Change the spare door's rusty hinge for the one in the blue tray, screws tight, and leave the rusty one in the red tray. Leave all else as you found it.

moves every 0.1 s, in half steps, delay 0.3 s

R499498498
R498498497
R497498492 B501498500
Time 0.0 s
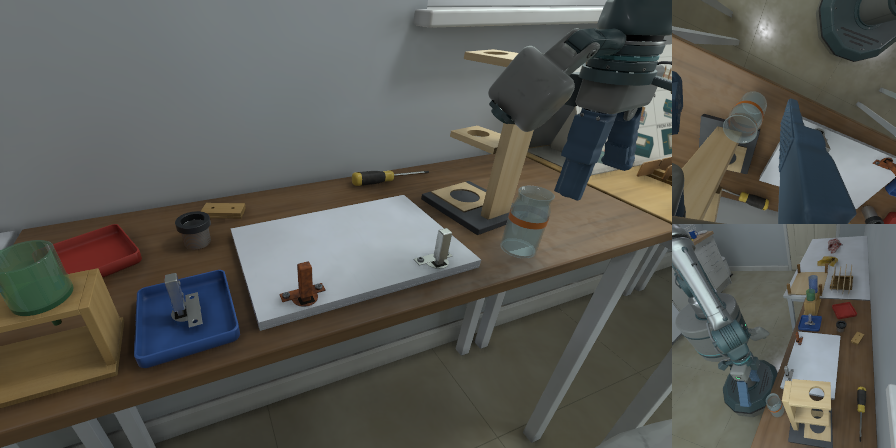C532 R578556357500600500413500450090e560418299

R495496489 B502497500
R494496487 B504495500
R492498484 B505494500
R492498479 B506492500
R491498478 B506490500
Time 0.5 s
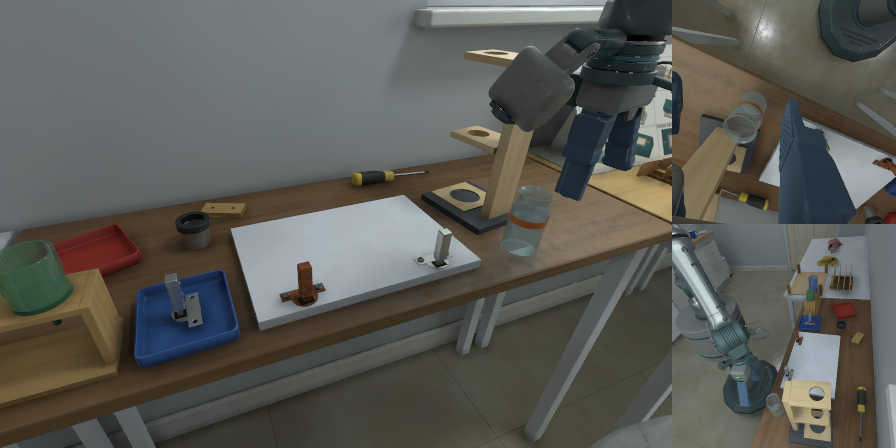C532 R578556357500600500413500450090e561418300

R489496476 B507489500
R487496473 B508488500
R486496471 B509488500
R485498469 B509487500
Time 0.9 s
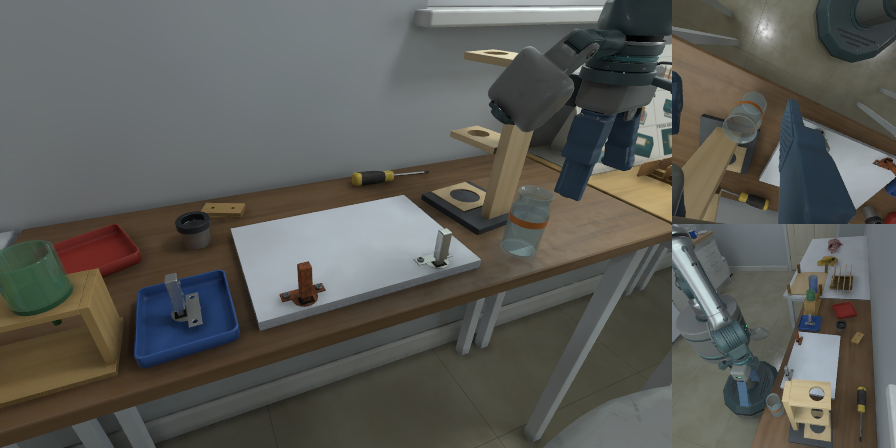C532 R578556357500600500413500450090e561416301

R486498466 B510486500
R486498466 B510485500
R486498466 B510485500
R484496467 B510486500
